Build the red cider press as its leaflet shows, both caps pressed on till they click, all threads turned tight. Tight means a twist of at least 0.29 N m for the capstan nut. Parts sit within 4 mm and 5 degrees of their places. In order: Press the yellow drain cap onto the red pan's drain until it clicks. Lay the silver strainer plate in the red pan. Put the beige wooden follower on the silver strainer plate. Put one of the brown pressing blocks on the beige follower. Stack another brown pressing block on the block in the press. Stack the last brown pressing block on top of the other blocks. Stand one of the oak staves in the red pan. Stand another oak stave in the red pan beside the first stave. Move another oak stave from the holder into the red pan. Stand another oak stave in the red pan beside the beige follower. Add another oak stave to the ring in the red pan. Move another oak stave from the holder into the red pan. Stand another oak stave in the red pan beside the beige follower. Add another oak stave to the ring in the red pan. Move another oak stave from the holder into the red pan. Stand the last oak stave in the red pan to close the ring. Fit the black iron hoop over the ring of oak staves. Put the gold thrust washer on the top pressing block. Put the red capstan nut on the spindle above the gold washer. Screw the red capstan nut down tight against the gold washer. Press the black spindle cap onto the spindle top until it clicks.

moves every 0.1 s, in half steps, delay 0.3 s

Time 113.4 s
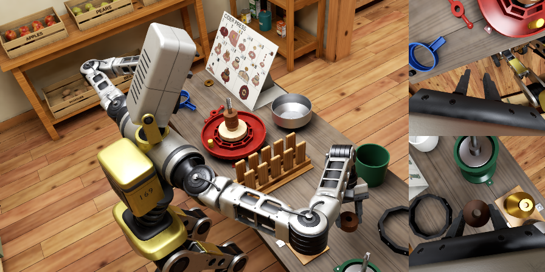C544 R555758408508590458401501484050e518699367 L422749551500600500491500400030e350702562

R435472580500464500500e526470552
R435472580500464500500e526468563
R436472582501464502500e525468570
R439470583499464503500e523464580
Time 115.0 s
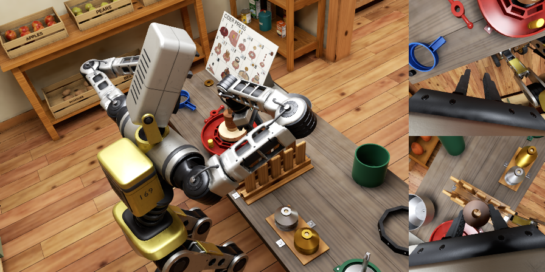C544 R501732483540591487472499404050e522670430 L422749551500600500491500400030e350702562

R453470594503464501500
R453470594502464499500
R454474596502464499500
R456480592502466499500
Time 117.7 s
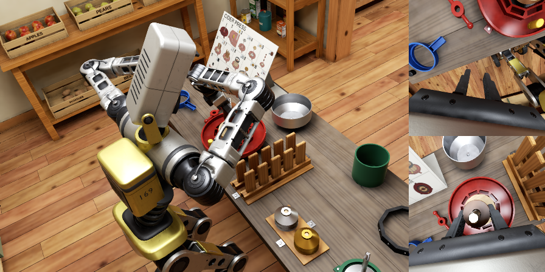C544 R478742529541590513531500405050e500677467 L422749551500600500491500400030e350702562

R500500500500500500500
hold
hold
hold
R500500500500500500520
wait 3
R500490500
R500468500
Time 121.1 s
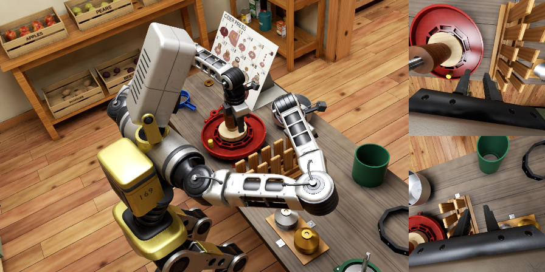C544 R540734464532593516544500410030e526689383 L487741499500600500536500407030e437681552

R556540439498496501500 L540512471499492498500
R545532453 L518506487
R530522469
R514510487
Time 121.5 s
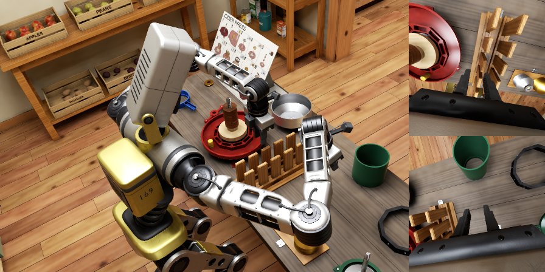C544 R555743449531594517547501412030e520697370 L503744486499600500547500412030e451683536

hold
hold
hold
hold
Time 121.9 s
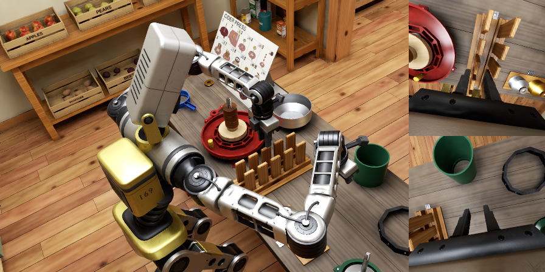C544 R562748441530594517548501412030e517699365 L505745484500600499548499412030e452684534

L501516502503500501500
L501534502
L500546500
L500548500
L500544500
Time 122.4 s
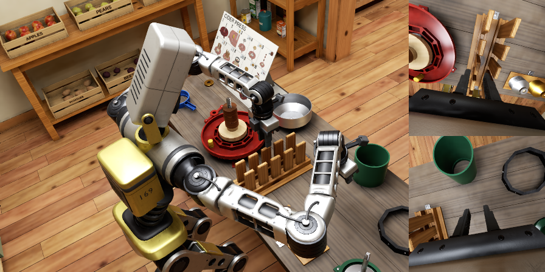C544 R562748441530594517548500412030e517699366 L505746485500600500548500412030e453685534

L500534500
L500518500
hold
hold
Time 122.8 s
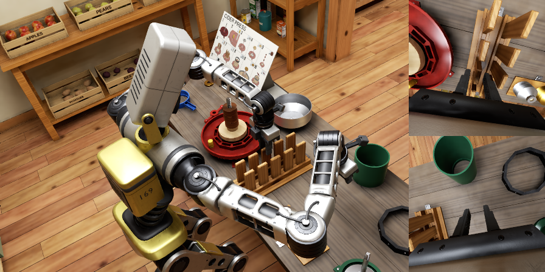C544 R562748441530594517548500412030e517699366 L505756485500600500548501412030e454690534

L500500500500500500470
hold
hold
hold
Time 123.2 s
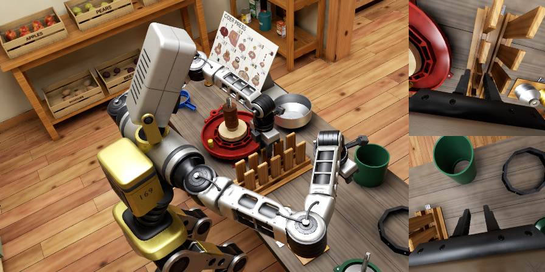C544 R562748441530594517548500412030e517699366 L505759485500600500548500412030e454691534

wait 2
L500474500
L501446502
L500424509
L497418523500502500500
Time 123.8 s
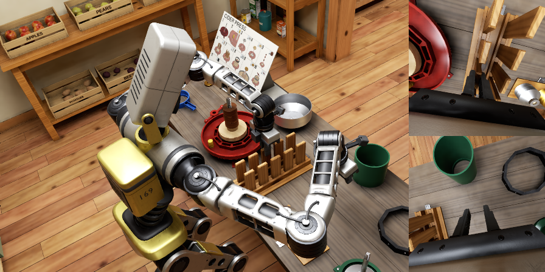C544 R562748441530594517548500412030e517699366 L505758485500600500548500412010e454691534

L494444555500506500500
L491476586500510500500
R500500500 L484492600500510500500
L478496600500510500500
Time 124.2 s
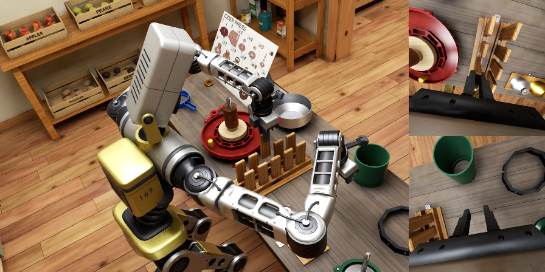C544 R562748441530594517548501412030e517699366 L505742489500600501547500412010e451684535

L474498598500512500500
L469498596501512502500
L461496593501512502500
L456494591500512500500
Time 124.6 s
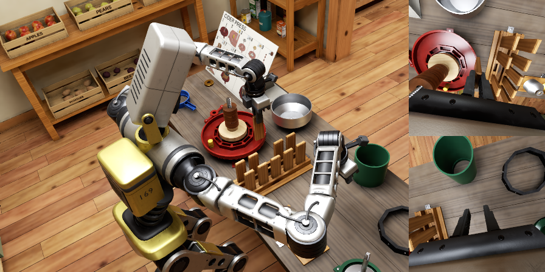C544 R562748441530594517548501412030e517699365 L501740510501600500540500408010e442683548

L449496587500512500500
L446496584501512502500
L440496580501512502500e424502535
L435498574500510500500e421500529
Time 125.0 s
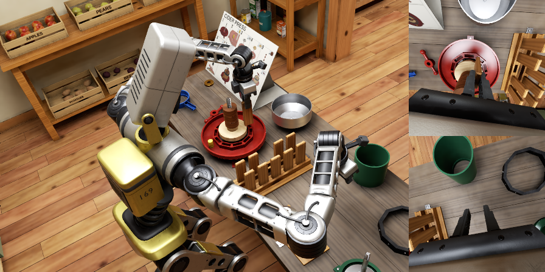C544 R562748441530594517548501412030e517699365 L492739531500600500531500405010e428685560

L437508551500510500500
L447518524500510500500
L473524493
L496524471
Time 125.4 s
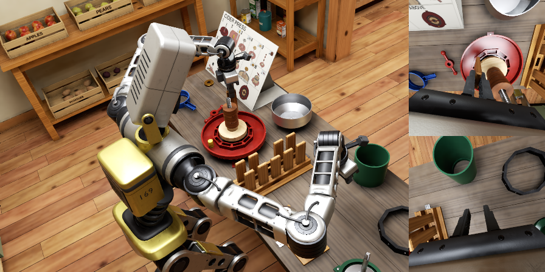C544 R562748441530594517548501412030e517700365 L478739548500600500523500403010e411686568

L504516476501500502500
hold
hold
hold
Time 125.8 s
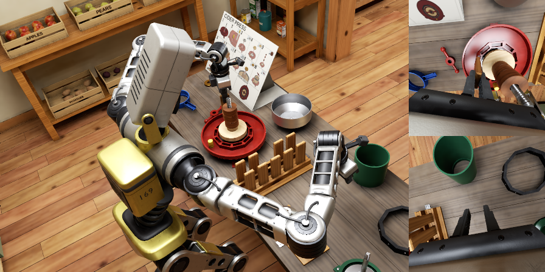C544 R562748441530594517548500412030e517700365 L473744546500600500519500402010e405688570

hold
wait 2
L502516499
L504532498
L502536499
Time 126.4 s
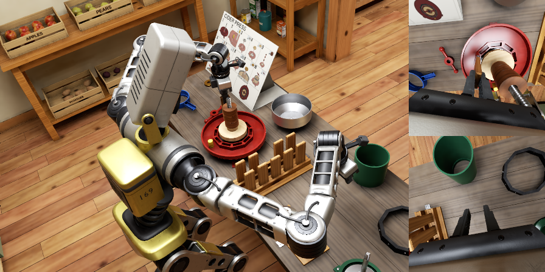C544 R562748441530594517548500412030e517700365 L473744545500600500519500402010e406688570

L500532500
L500518500
L500506500
hold
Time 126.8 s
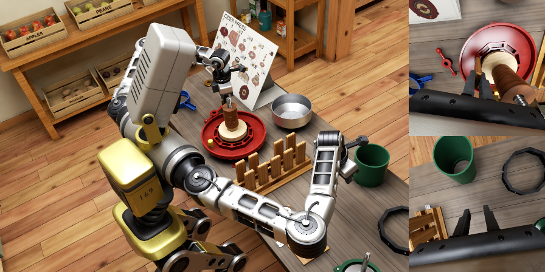C544 R562748441530594517548500412030e517700365 L474750545500600500519500402010e406690570

hold
hold
L500502500500500500520
hold
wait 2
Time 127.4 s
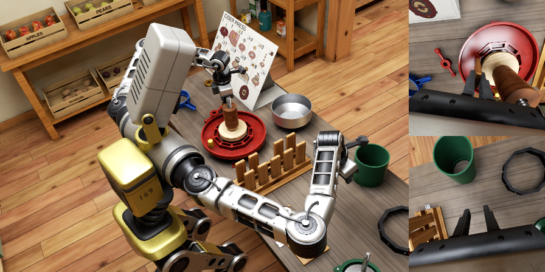C544 R562748441530594517548500412030e517700365 L474751545500600500519500402010e406691570

L500484500
L500458500
L502430499
L505406498
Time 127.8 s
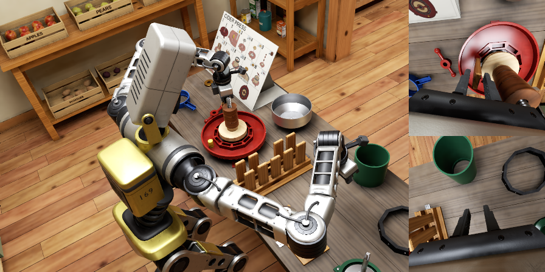C544 R562748441530594517548500412030e517700365 L474752545500600500519500402030e406692570

L517406490500498500500
L538426478500494500500
L561462465500492500500e563466469
L577500452500490500500e580484463
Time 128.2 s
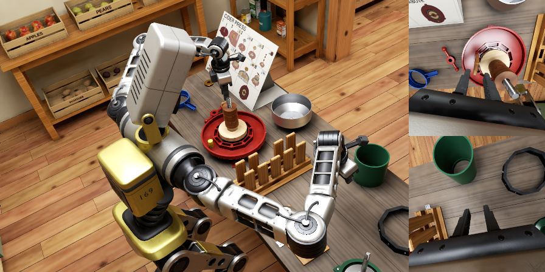C544 R562748441530594517548500412030e517700365 L475735545500600500519500402030e406686569

L581524441500488500500e587498458
L579532433500486500500e585508455
L572530426500486500500e579510451
L566532419499486498500
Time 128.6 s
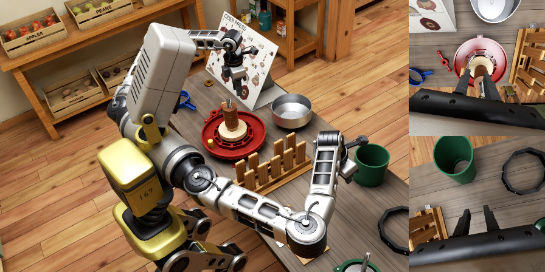C544 R562748441530594517548500412030e517699365 L489729536500600500526500403030e419680563

L561532417501486497500
L553530414501486497500
L546530409499488498500
L541530407499488498500
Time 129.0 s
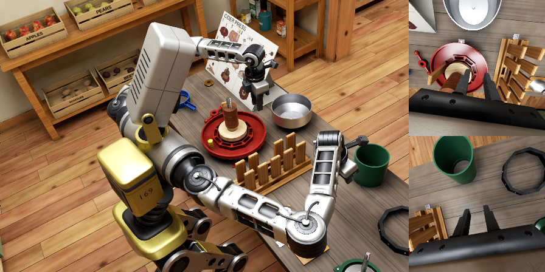C544 R562748441530594517548500412030e517699365 L505736519500600500536500407030e438682551

L533526414500488500500
L524520432500492500500
L513512457499496498500
L505504482499498498500
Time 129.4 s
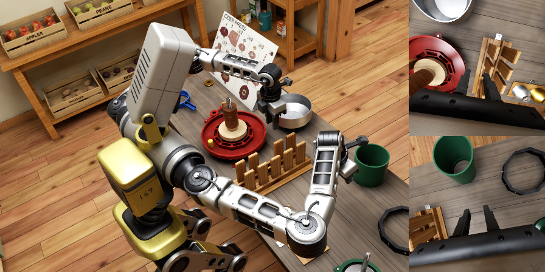C544 R562748441530594517548500412030e517699365 L515742499500600500545500411030e451685537

hold
hold
hold
hold
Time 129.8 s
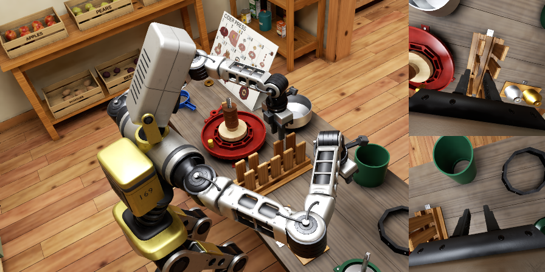C544 R562748441530594517548500412030e517699365 L517745491500600500548500412030e456687529

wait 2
L498518501
L498534501501498502500
L500546500
L500550500500500500500
L498546501
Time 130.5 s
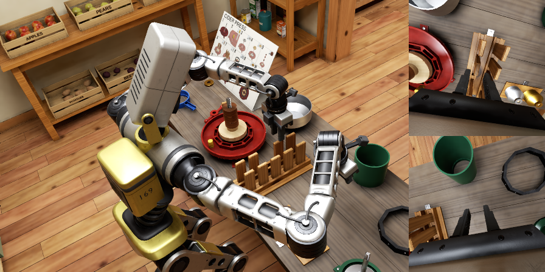C544 R562748441530594517548500412030e517699365 L517747491500600500548500412030e456687529

L500534500
L500518500
hold
hold
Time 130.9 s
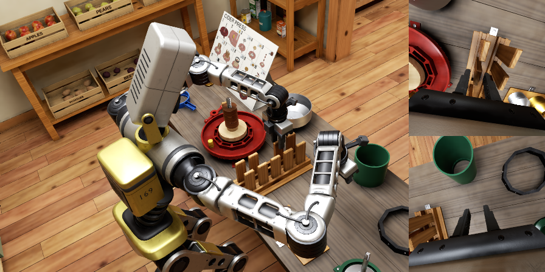C544 R562748441530594517548500412030e517699365 L517757491500600500549500413030e457692530

L500500500500500500470
hold
hold
hold
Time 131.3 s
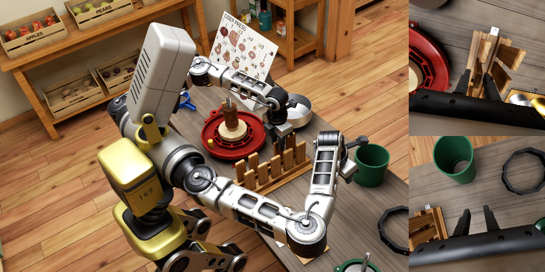C544 R562748441530594517548500412030e517699365 L517759491500600500549500413029e457694530

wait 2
L500470500
L499440503500502500500
L491424515500508500500
L483424530500516500500
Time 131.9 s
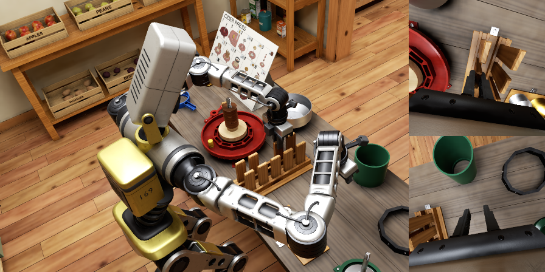C544 R562748441530594517548500412030e517699365 L517758491500600500549500413010e457694530

L469444552500524500500
L457470566498532501500
L454486574498538501500
L454490574501538502500
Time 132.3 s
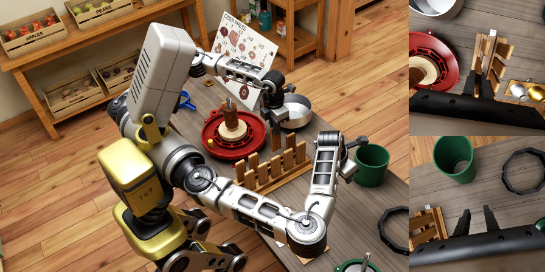C544 R562748441530594517548500412030e517699365 L514742496500600500541500409010e454686533

L454492574501538502500
L456492573500538500500
L454492574500536500500
L454492572501536502500
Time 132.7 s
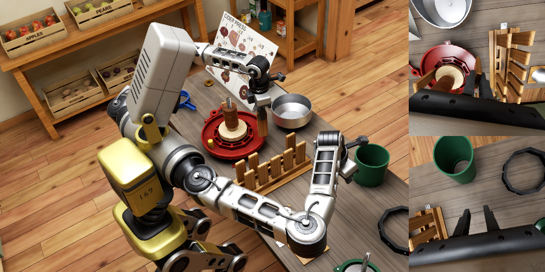C544 R562748441530594517548501412030e517699365 L504738512500600500514500401010e443684547

L455492571501538502500
L456494573500538500500e440500536
L454504574500538500500
L458514567500534500500
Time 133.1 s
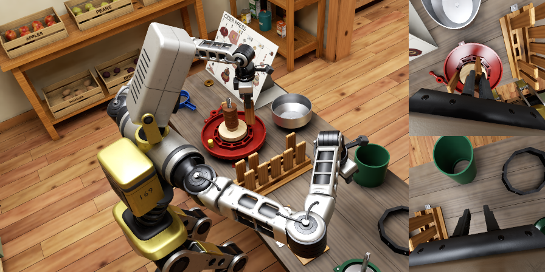C544 R562748441530594517548501412030e517699365 L494737528500600500485500401010e430685558

L473534543500522500500
L490546516
L499532503501502502500
hold
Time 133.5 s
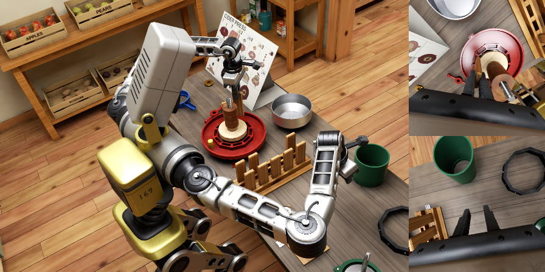C544 R562748441530594517548500412030e517699365 L485739543500600500460500408010e417687566

hold
hold
hold
hold
hold
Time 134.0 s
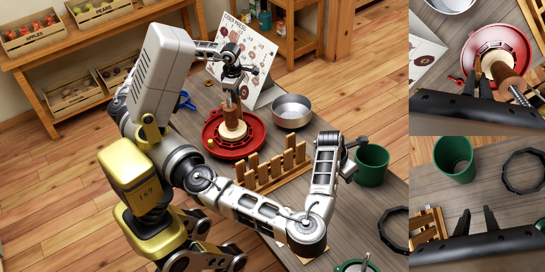C544 R562748441530594517548500412030e517699365 L484744544500600500458500409010e416690567

L502516499
L503532501
L503536501
L502532499
L500520500
hold
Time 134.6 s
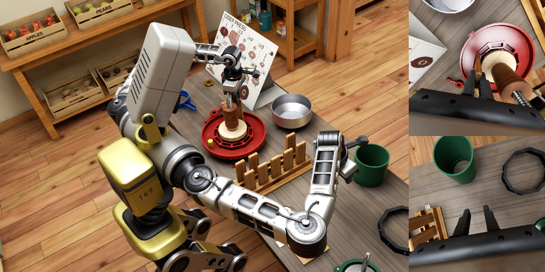C544 R562748441530594517548500412030e517699365 L484749544499600500458500409010e416692567

hold
hold
hold
L500500500
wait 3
L500500500500500500520
hold
hold
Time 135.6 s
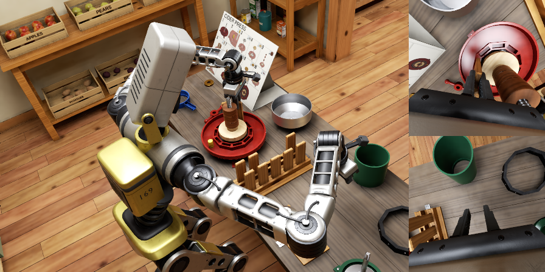C544 R562748441530594517548500412030e517699365 L484752544500600500458500409010e416693567

hold
R495500509498498501500 L500492500
R484498527497498503500 L500470500
R471496548497500508500 L491448504
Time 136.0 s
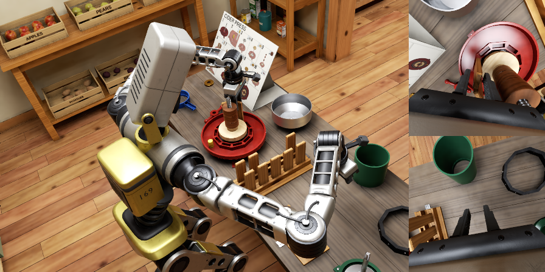C544 R562748441530594517548500412030e517699365 L484752544500600500458500409030e416693567

R461496568494500511500 L468440512500496500500
R455496580492500512500 L443446519500490500500
R451494586492500512500 L423462524500484500500
R450494584493500514500e531476587 L410474519500482500500
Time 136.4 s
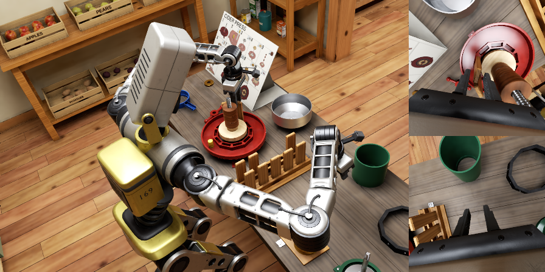C544 R558748447527595516549501413030e520698370 L484745544500600500458500409030e415691567

R452494583493500514500 L402480507500482500500
R452494583492500512500 L403480494500482500500
R450496584492500512500 L404482482501482502500
R452494583495500513500 L408482472499482503500
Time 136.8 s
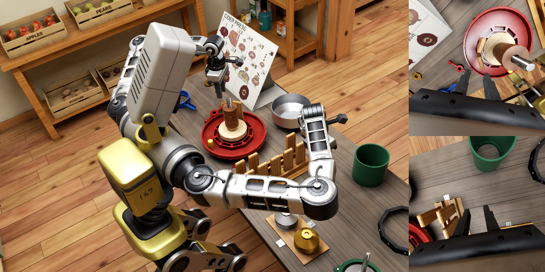C544 R548747465517598510549500413030e529694388 L468736549500600500468500405030e399688571

R454494582495500513500 L411480464498482501500e429498489
R457496575494500511500 L422482459500484500500
R466496560495500509500 L440488464501486502500
R478496539498500505500 L462492474499492503500
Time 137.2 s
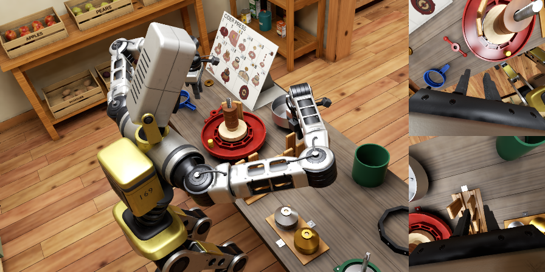C544 R537746484507600504549500413030e532691409 L446732545500600500481500402030e380689571

R490498518499500503500 L483496486
hold
hold
hold
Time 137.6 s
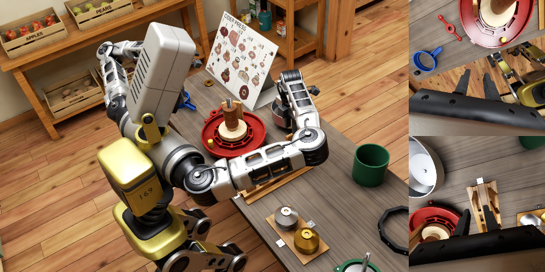C544 R529745497500600501548500413030e530690425 L433729538500600501491501400030e370689569

R500500500
hold
L500500500
hold
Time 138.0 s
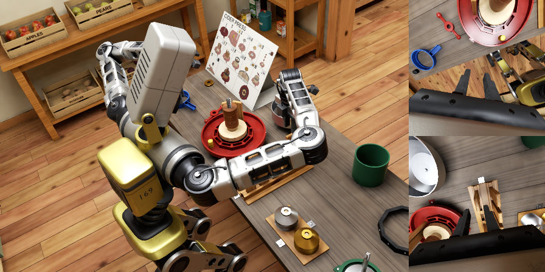C544 R529745498500600500548500413030e530690426 L432729537500600500491500400030e370689569

hold
hold
R499518498
R499534498
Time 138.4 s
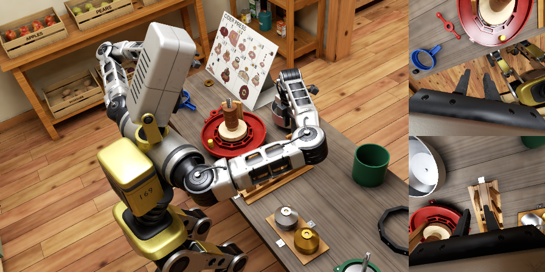C544 R529745498500600500548500413030e530690426 L432729537500600500491500400030e370689569

R501546497 L500500500500498500500
R500548500
R500544500
R500534500
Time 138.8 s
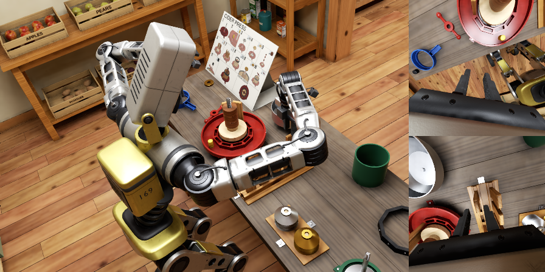C544 R529748498500600500548500413030e530692425 L432729537500600500491500400030e370689569

R500518500
hold
hold
R500500500500500500470
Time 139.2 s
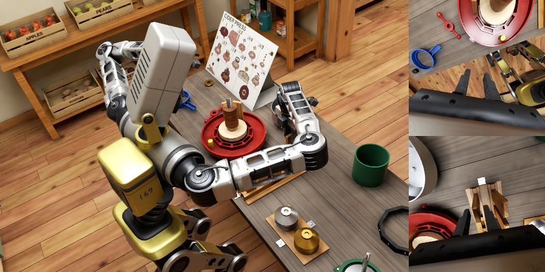C544 R529758498500600500548500413030e531697426 L432729537500600500492500400030e370689569

hold
hold
hold
hold
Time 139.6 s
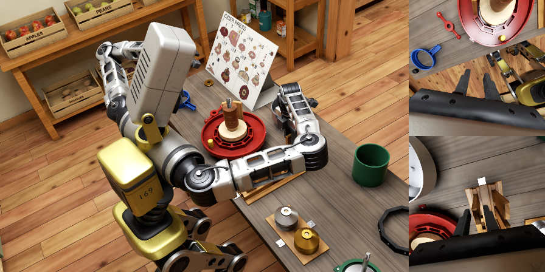C544 R529758498500600500548500413016e531697425 L432729537500600500492500400030e370689569

hold
R500474500e498480501
R498446501500498500500
R494426505500494500500
R490424511498488501500
R481444522500476500500
